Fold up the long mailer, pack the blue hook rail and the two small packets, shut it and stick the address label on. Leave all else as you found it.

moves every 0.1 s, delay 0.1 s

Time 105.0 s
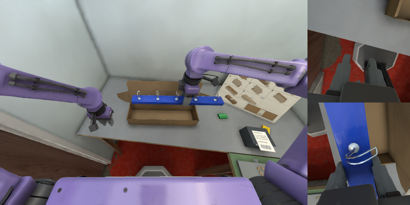C553 R533613329501600500504500600044e603547284 L438635311500600500600500497028e422513262 E500553

R472567517e475527533
R477566518e476531530
R483557517
R489544514
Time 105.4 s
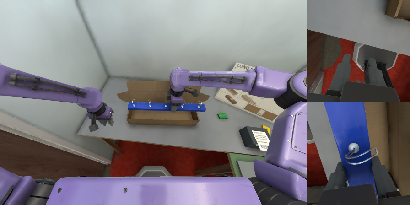C553 R525635335501600499504501600044e594557295 L438635311500600500600500497028e422513262 E500553

R494526508
hold
hold
hold
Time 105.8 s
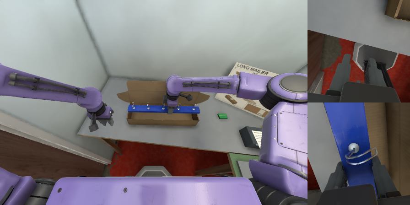C553 R523642337500600500504500600044e592560298 L437635311500600500600500497028e422513262 E500553

hold
R499508504500499501500
R498517507
R498526507
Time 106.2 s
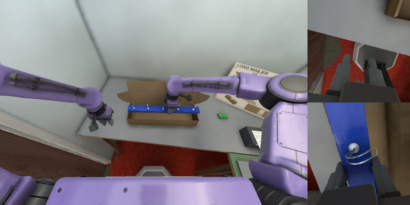C553 R523644338500600500503500600044e591561298 L437635311500600500600500497028e422513263 E500553

R499529506
R499532505e494519507
R500534505e496522506
R500537504
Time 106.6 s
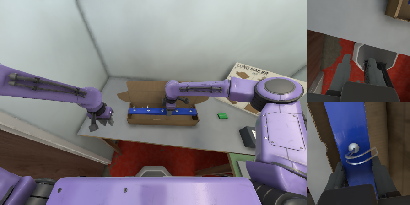C553 R523656341500600500503500600044e589567301 L438635311500600500600500497028e422513262 E500553

R500539504
R500538502
R500534501
R500528500e495517503
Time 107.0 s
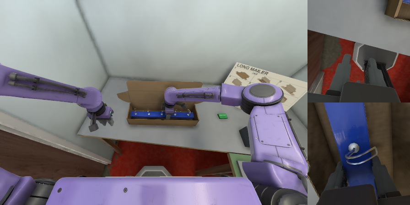C553 R523670342500600500503500600044e586574303 L438635311500600500600500497028e422513262 E500553

R500522500e497516502
R500515500
R500509499
R500504499
